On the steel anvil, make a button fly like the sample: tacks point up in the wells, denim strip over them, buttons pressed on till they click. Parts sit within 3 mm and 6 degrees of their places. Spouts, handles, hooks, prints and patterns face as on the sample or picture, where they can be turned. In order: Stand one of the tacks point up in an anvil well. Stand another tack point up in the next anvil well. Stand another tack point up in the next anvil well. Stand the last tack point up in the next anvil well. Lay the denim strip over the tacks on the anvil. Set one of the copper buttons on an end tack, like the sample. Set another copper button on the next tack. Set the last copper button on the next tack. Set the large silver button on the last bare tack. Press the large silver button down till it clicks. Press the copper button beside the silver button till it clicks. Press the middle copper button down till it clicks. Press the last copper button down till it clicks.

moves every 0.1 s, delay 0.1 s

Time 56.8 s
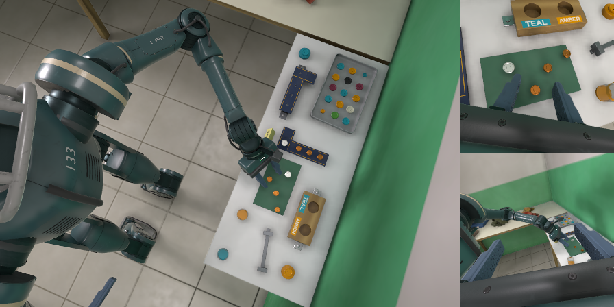C578 R458669220549508587587503451110e395730179 L533754288544576453427500431044e473698378

L500510499
L500505500
hold
hold
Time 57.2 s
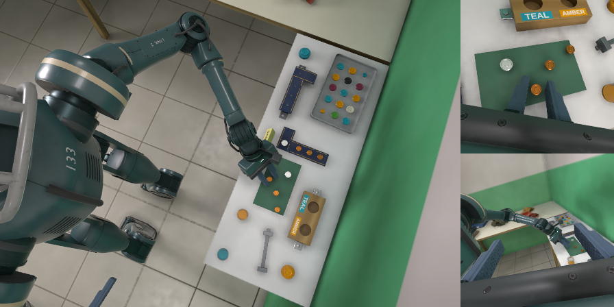C578 R458670220549508587587503451110e395730179 L533758288544576453427500431026e473700377

L500500500500500500474
hold
hold
hold
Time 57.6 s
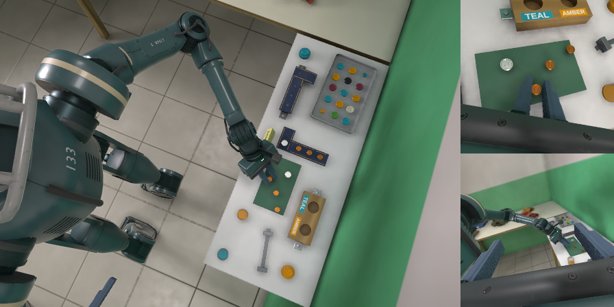C578 R458670220549508587587503451110e395730179 L533758288544576453427500431016e473700377

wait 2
L500494500
L500486501
L501474504
L503466510500499500500
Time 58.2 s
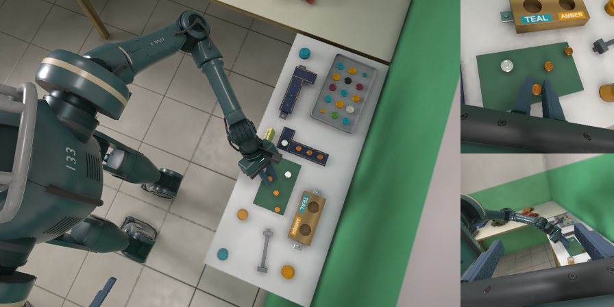C578 R458670220549508587587503451110e395730179 L533755288544576453427500431015e473699377

L507471525500494500500
L512482540500490500500
L513490548500488500500
L514494550500487500500
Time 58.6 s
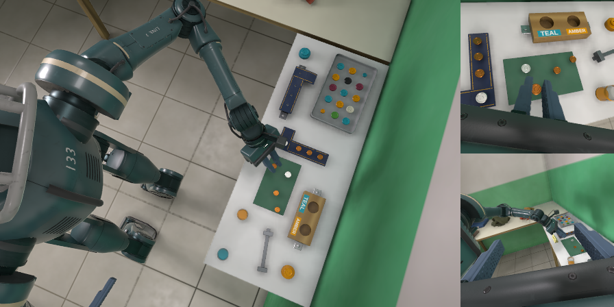C578 R458670220549508587587503451110e395731179 L536744298548576456433500426015e470690384

L513498549500487500500
L514500549500487500500
L514502549501487500500
L514503550501487500500
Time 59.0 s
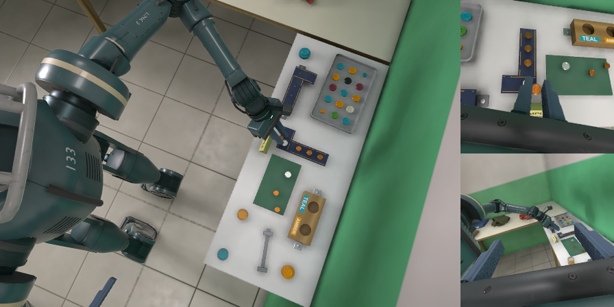C578 R458669220549508587587503451110e395731179 L540742316555576465446500416015e464680392

L513505548500488500500
L513507547500488500500
L511510540500490500500
L508511531500493500500
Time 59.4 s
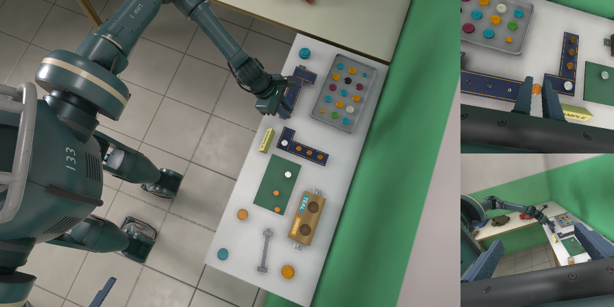C578 R458669220549508587587503451110e395731179 L547744340561576477465500406015e459673395

L504511518
L501510507
L500507501
hold
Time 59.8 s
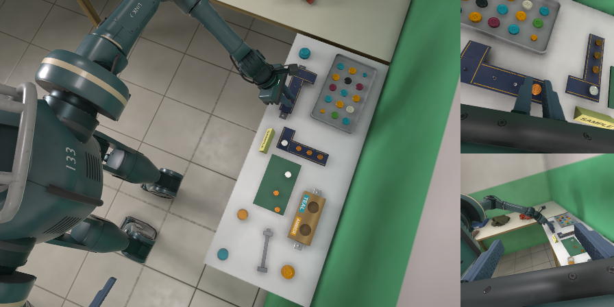C578 R458669220549508587587503451110e395730179 L549748349562576481470500404015e459672396

hold
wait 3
L501499499
hold
hold
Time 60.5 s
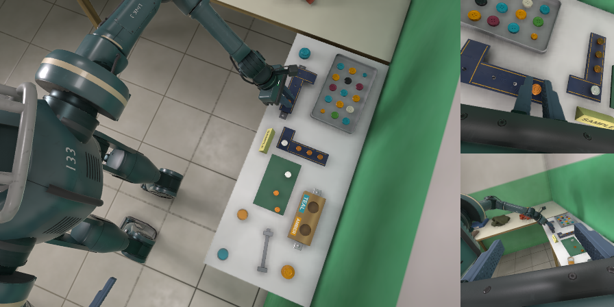C578 R458670220549508587587503451110e395730179 L549749349562576481470500404015e459673396

hold
L500505500
L500508499
L500507499
L500502500500499500500
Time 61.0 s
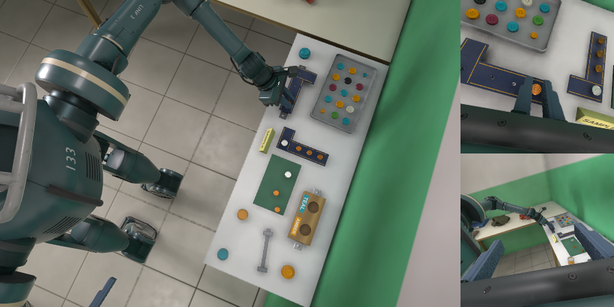C578 R458669220549508587587503451110e395730179 L549750349562576481470500405015e459674395

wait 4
L500500501
hold
hold
hold
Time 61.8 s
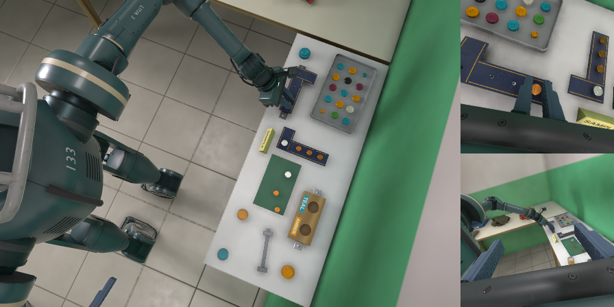C578 R458670220549508587587503451110e395730179 L549751349562576481471500404015e459674395

L500503500
L500505500
L499507500
L499509501
hold
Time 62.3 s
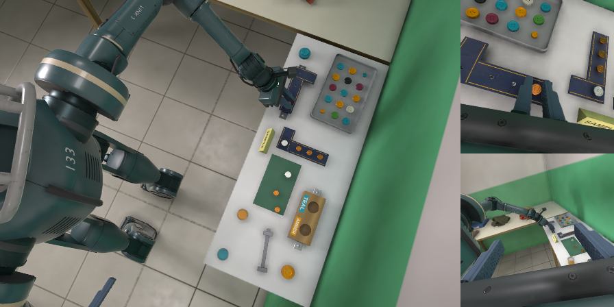C578 R457669220549508587587503451110e395730179 L549751349563575481471500404015e460675395

L498510501
hold
hold
L499506500
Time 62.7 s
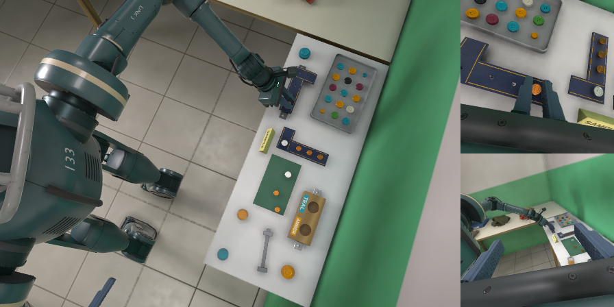C578 R457669220549508587587503451110e395731180 L549751349564575481471500404015e459675395

L499503500
L499502500
hold
hold
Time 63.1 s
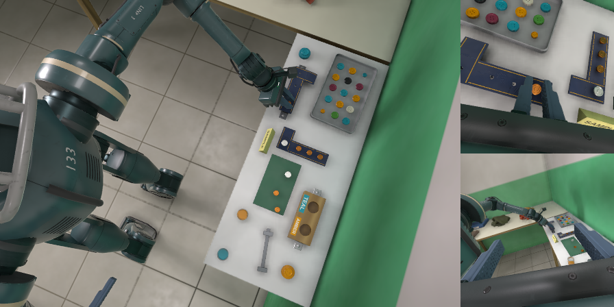C578 R458670220549508587587503451110e395731179 L549751349563576481471500404015e459675395

L499502500500500501510
hold
hold
hold
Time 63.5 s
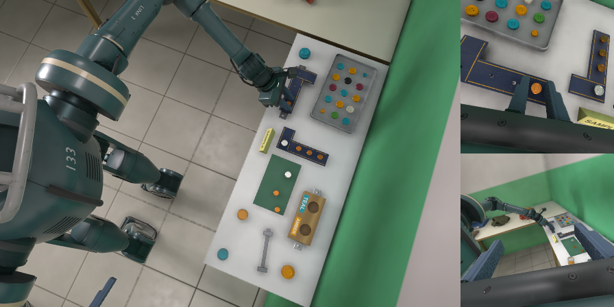C578 R458669220549508587587503451110e395731179 L549752349562576481471500404025e460675395

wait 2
L500493499
L499487495500501500500
L497485480500504500500
L494487463500508500500
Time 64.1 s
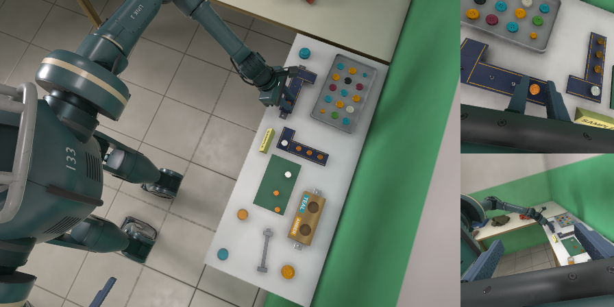C578 R458669220549508587587503451110e395730179 L549749348562576481470500404025e459673395

L492490452500511500500
L492492449500513499500e512513491
L492495448500513499500
L491496447500513500500
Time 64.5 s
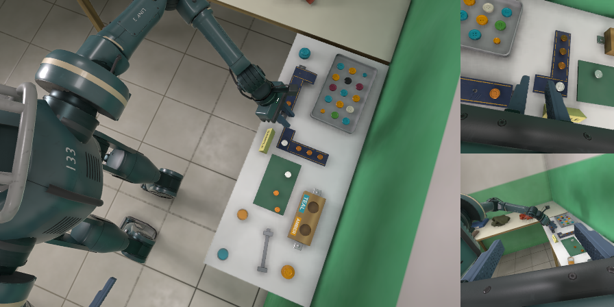C578 R458669220549508587587503451110e395730179 L546745332559576473459500409025e462678393

L490499446499513500500
L491500447499513500500
L491502448500513500500
L491503448500513500500
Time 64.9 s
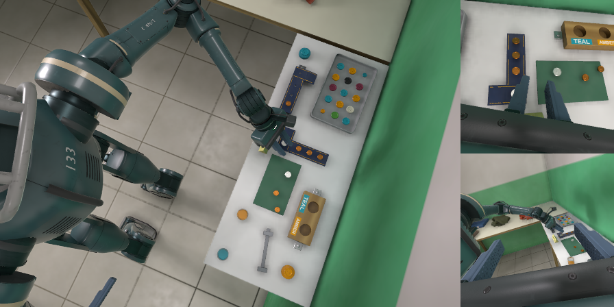C578 R458669220549508587587503451110e395730180 L542744306552576461440500420025e469687386

L491505448500513499500
L491508451500512499500
L493514461500509500500
L495519472499506500500
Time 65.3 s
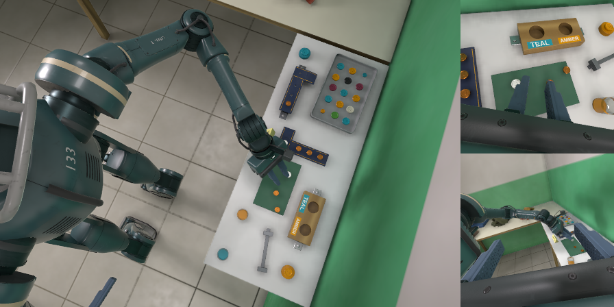C578 R458669220549508587587503451110e395730180 L539746284545576452426501432025e477697374

L497518486499503500500
L499513496
L500507500
hold
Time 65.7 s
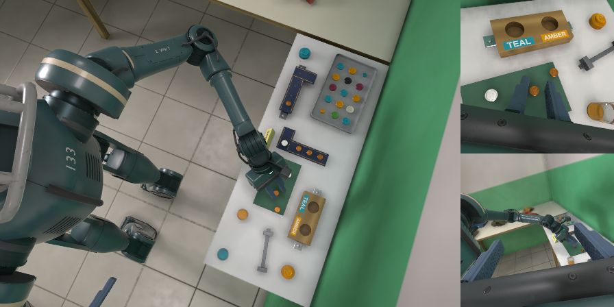C578 R458669220549508587587503451110e395730180 L538753277542575449423500437025e478702369

hold
hold
L500504501
L500509501
L500510500
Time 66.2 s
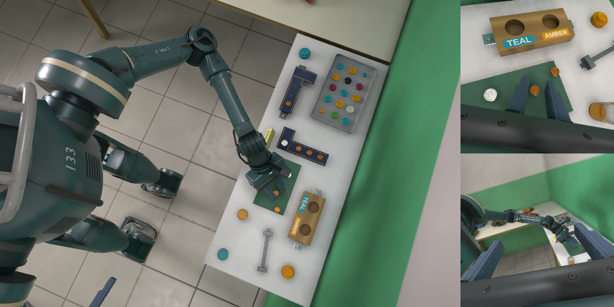C578 R458669220549508587587503451110e395730180 L538755277542575449423500436025e478703369

L500507499
hold
L500501500
hold
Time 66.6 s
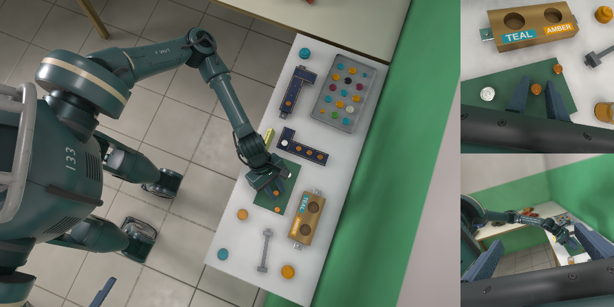C578 R458670220549508587587503451110e395730180 L538758277542575449423500436025e477704368

hold
L500500500500500500474
hold
hold
hold
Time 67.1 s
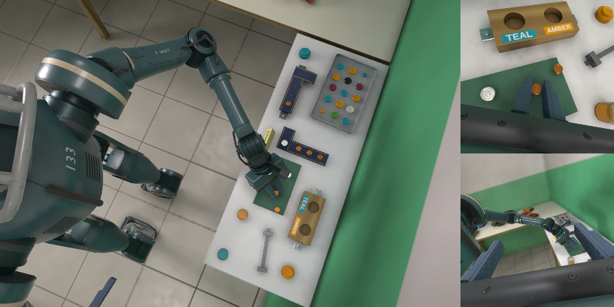C578 R458669220549508587587503451110e395730180 L538758277542575449423500436016e477704368

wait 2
L500493500
L500484501e504490504
L502472507500499500500
L503465516500497500500
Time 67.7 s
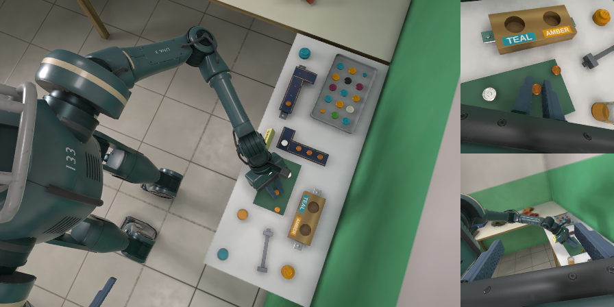C578 R458670220549508587587503451110e395730180 L538755277542575449423500436015e478702369

L506472531500493500500
L509484545500490500500
L511493552500488500500
L511496553500487501500
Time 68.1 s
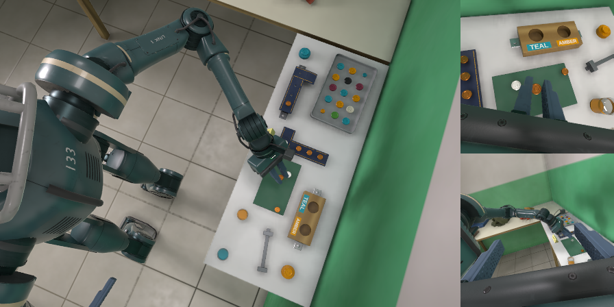C578 R458669220549508587587503451110e395730180 L540743290547575453429500430015e475694378

L510497553500487501500
L511498553500487500500
L511501553500487500500
L511502553500487500500
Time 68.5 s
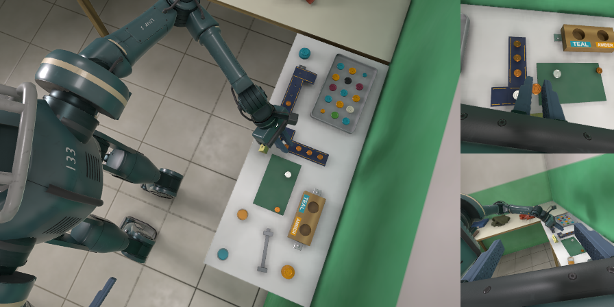C578 R458669220549508587587503451110e395730179 L544741313554575463444500417015e467684389

L510503554501487500500
L510504553501488500500
L510505552500488500500
L510507551500487500500
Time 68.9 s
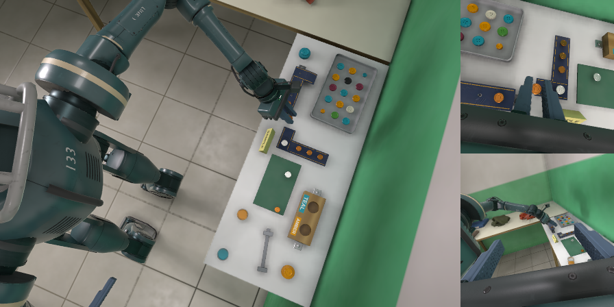C578 R458669220549508587587503451110e395730179 L548742336560575474460500408015e461675394

L509510546500489500500
L507511536500492500500
L504512521
L501511508
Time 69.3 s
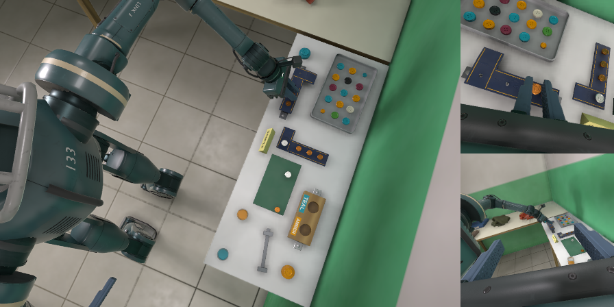C578 R458669220549508587587503451110e395730179 L552746355564575483475499403015e458671396

L500507501
hold
L500500500
hold
L500501500
L500504500
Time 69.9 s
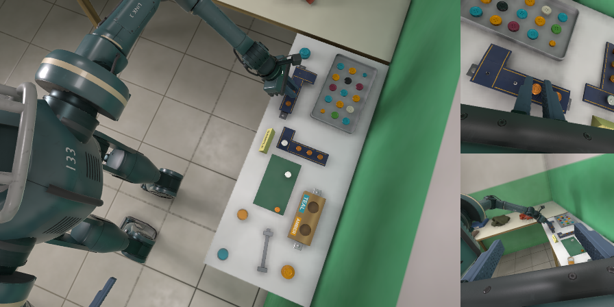C578 R458670220549508587587503451110e395730179 L552749357564575484476500403015e459672396

L500507499
L500506499
hold
hold
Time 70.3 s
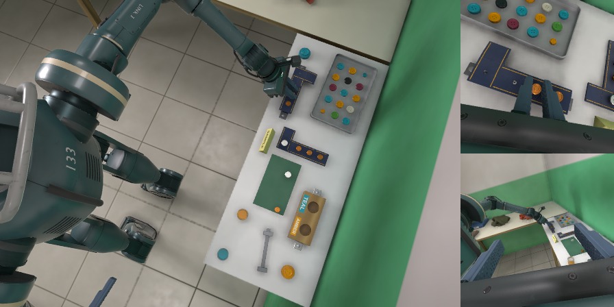C578 R458669220549508587587503451110e395730179 L552751357564575484476500403015e459673395

L500501500500500501510
hold
hold
hold
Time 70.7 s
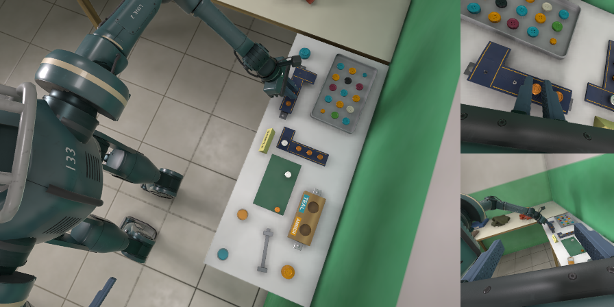C578 R458670220549508587587503451110e395730179 L552751357564575484476500403015e459673395

hold
hold
hold
hold
L500493498
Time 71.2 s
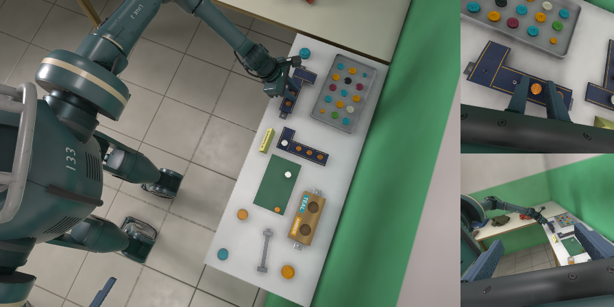C578 R458670220549508587587503451110e395730179 L552751357564576484476500403025e459673395

L499488494
L497486479500504499500
L495488464500508499500
L493490453500511500500
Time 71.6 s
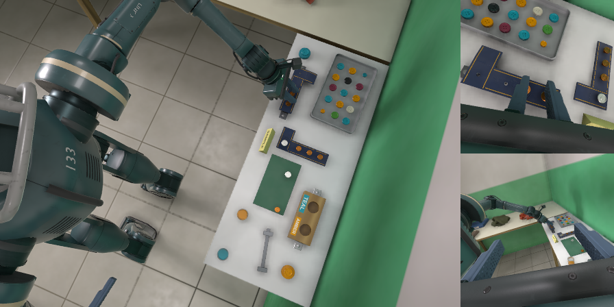C578 R458669220549508587587503451110e395730179 L552746351563575482472500404025e459672396

L492493449500512500500
L491495449500512500500e512514491
L491496449500512500500
L492497449500512500500
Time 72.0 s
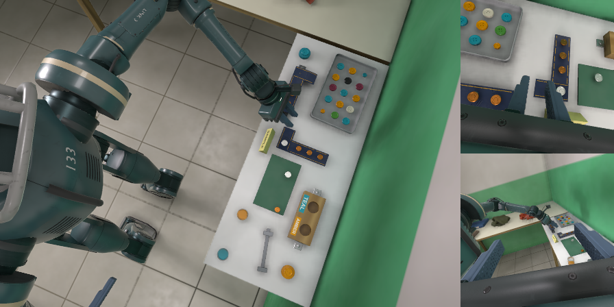C578 R458670220549508587587503451110e395731179 L548744330559575471456500410025e462678393

L491499448500512500500
L491499448499512499500
L491500448499512500500
L492500449500512500500
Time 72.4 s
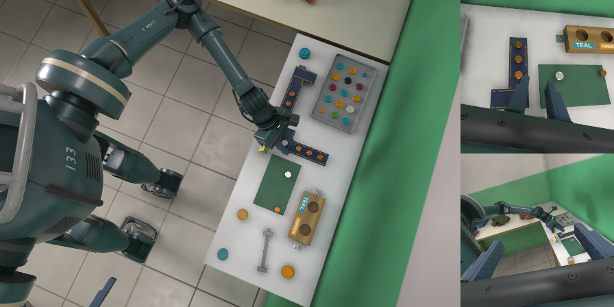C578 R458669220549508587587503451110e395731179 L545743307553575461441500419025e469686387

L492501448500512500500
L491502450500512500500
L490504449500513500500
L491505449500512499500e517514469
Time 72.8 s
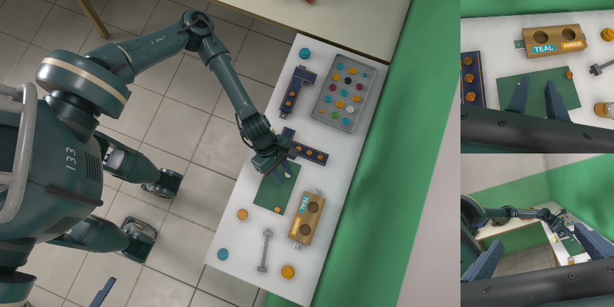C578 R458669220549508587587503451110e395731179 L541744285545575452427500431025e476696376

L492508451500511499500
L493514462500509500500
L495520475499505500500
L498518488499502500500
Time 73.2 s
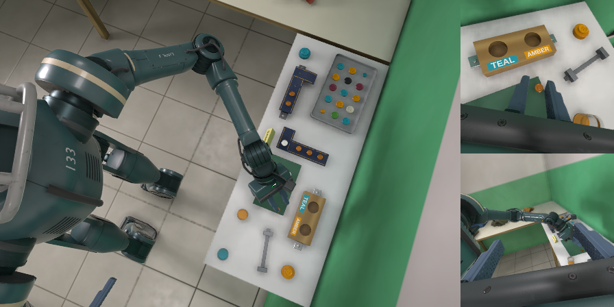C578 R458670220549508587587503451110e395730180 L539749266538575446418500443025e483702363

L499513496
L500506500
hold
hold
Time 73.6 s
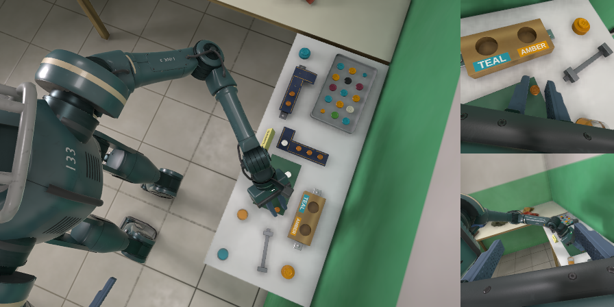C578 R458670220549508587587503451110e395730180 L538754264537575445417500444025e483705360

L500504500
L500509500
L500510500
L500507500
hold
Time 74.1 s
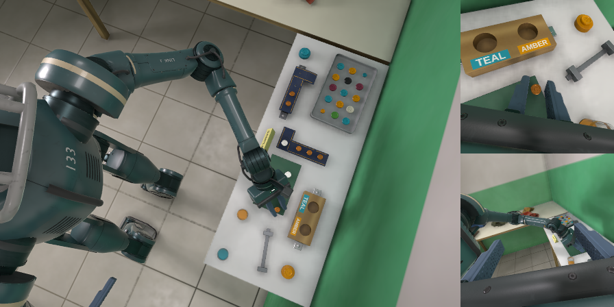C578 R458670220549508587587503451110e395730180 L538757264538575445418500443025e482706359

hold
hold
L500500500500500500474
hold
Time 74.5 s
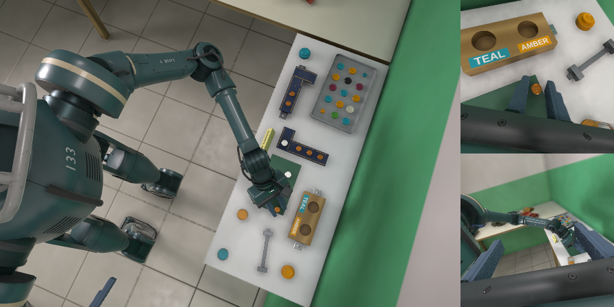C578 R458669220549508587587503451110e395730180 L538758264538575445418500443025e482706359

hold
hold
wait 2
L500494500
L500485501
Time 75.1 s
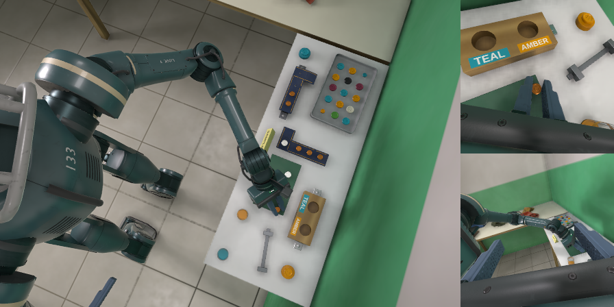C578 R458669220549508587587503451110e395730180 L538758264538575445418500443015e482706359

L501472505500499500500
L503464513500498500500
L506471529500494500500
L509483545500490500500
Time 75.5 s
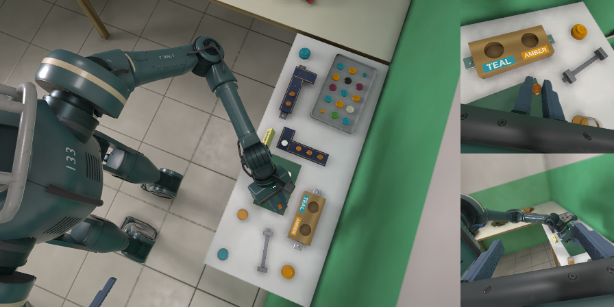C578 R458670220549508587587503451110e395730180 L539747267538575446418500442015e483702362

L510492552500488501500
L510495553500488500500
L510498552500488500500e483479530
L510499552500488500500e484477527
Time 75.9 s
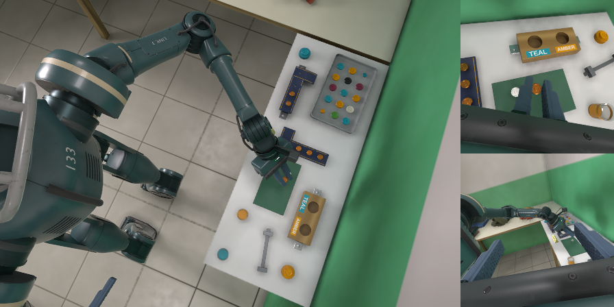C578 R458670220549508587587503451110e395730180 L542742288547575453429500430015e476695376

L510499553500488500500
L510500553500488500500
L510501552500488501500
L510501552501488501500
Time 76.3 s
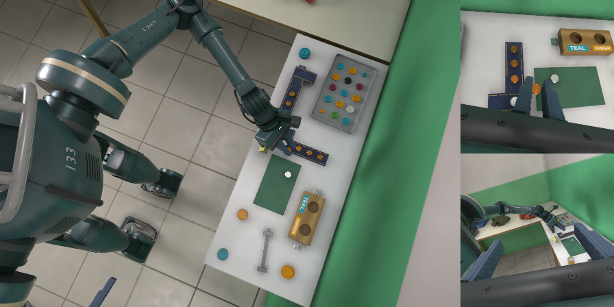C578 R458669220549508587587503451110e395731179 L546741310555574461442500418015e469685387

L510502553501487500500
L510502553500487500500
L510503553500488500500
L510503552500488500500
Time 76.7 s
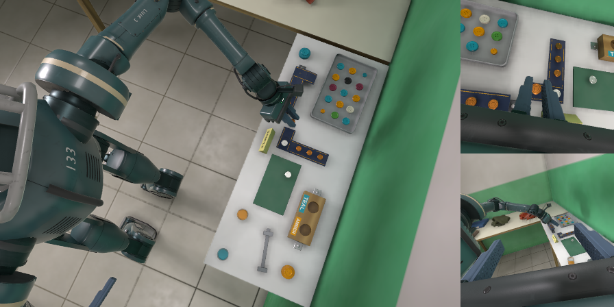C578 R458669220549508587587503451110e395731179 L550741333560575472458500409015e462677393

L510506552500488500500
L509508551500488500500
L508509545500490500500
L506511535501493500500
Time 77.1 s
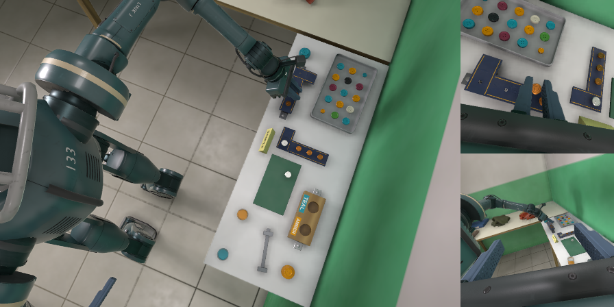C578 R458669220549508587587503451110e395731179 L554743356564575483475500403015e459671396

L504512520501496500500
L501511507
L500507501
hold
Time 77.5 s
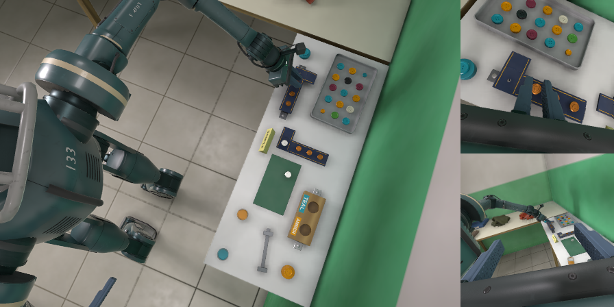C578 R458670220549508587587503451110e395731179 L556748366565575488482500402015e459672396

hold
hold
L500503500
L500507500
L500506500
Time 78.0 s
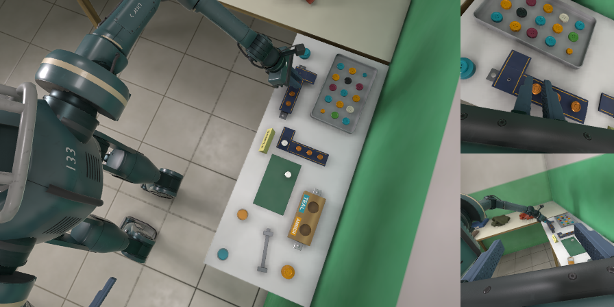C578 R458669220549508587587503451110e395731179 L556749366565575488482500402015e459672396

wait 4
L500501499
hold
hold
L500502500500500500510
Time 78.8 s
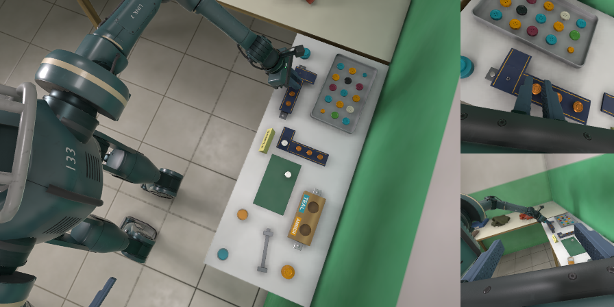C578 R458669220549508587587503451110e395731179 L556750366565575488482501402015e459673395

hold
hold
L500499500
hold
hold
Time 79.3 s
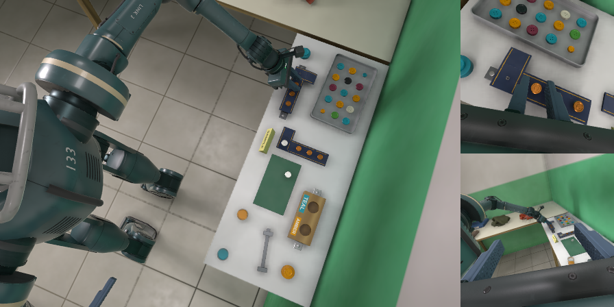C578 R458670220549508587587503451110e395731179 L556751366565575488482500402025e459673395

hold
hold
hold
L500499500
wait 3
L500494498500500500504
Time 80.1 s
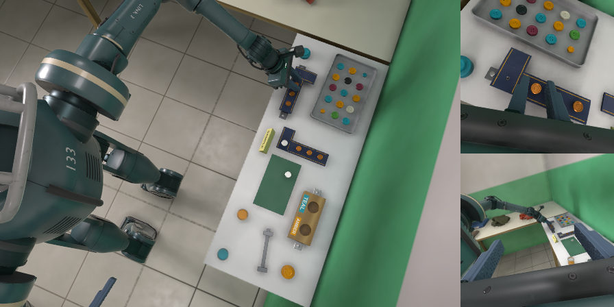C578 R458669220549508587587503451110e395731179 L556751366565575488482501402025e459673395

L500488493500501500500
L498486478500505500500
L495488461500508500500
L494491451500511500500
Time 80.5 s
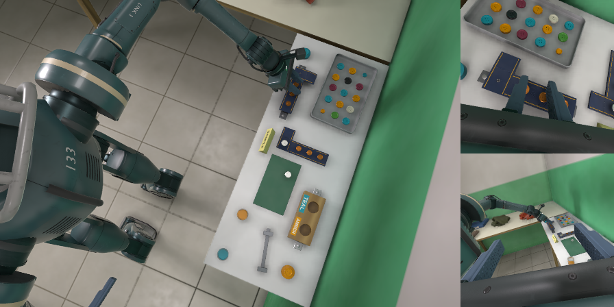C578 R458669220549508587587503451110e395731179 L555746359565575485477501403029e459672396

L494494448500512500500
L493496447499512500500
L493497446499512500500
L493498446500512500500e515517487
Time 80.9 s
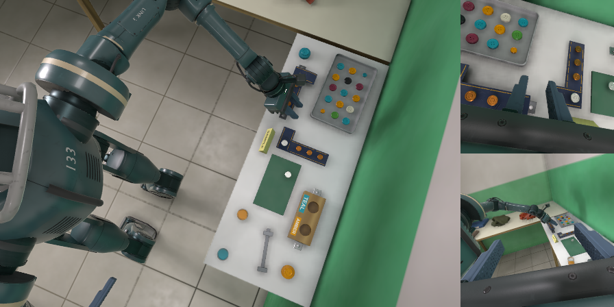C578 R458669220549508587587503451110e395731179 L552744337561575474461500408029e462677393

L493500446500513500500
L493502446500513500500
L493504447500512500500
L493504446500512500500
